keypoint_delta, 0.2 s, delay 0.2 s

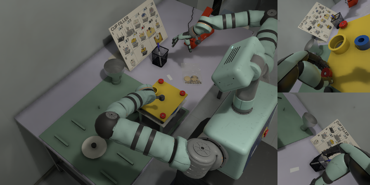R 222 992 1114, 1 100 -1, -88 1 47, 81, tips 13 -10 103, 18 89 104, 3 90 105. L -1 1058 800, 0 100 0, 32 0 -95, 19, tips 13 -23 104, 21 -53 105, 7 -55 105. Base. Camera 1993, -1 78 63, 100 1 0

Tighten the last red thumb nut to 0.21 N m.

R500500500t500500500i500500500 L500499499492501515508501489t503476491i497513496m498514494 B500500500
